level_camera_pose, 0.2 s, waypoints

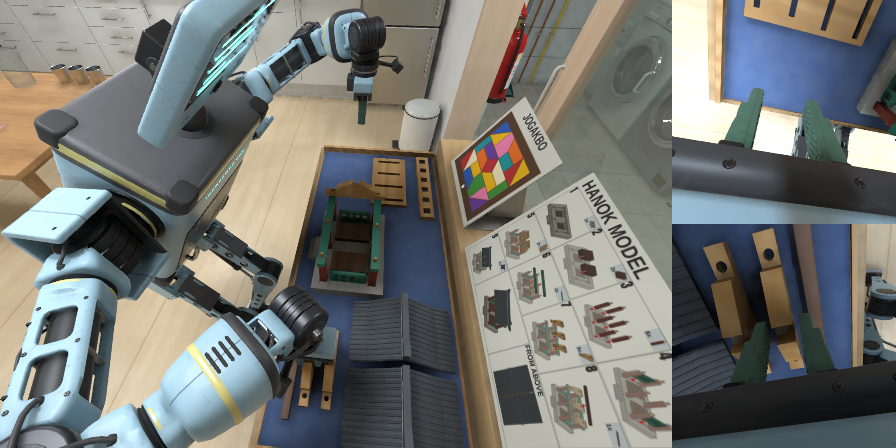R -61 648 192, 0 100 0, -99 0 12, 29. L 72 474 811, 0 100 0, -12 0 -99, 39. Base. Camera 1506, -1 76 65, 100 1 0
R485662298500600500401500512029 L518618453500600500488500401039 B500500500

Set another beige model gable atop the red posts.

R485665298500600500401500512029
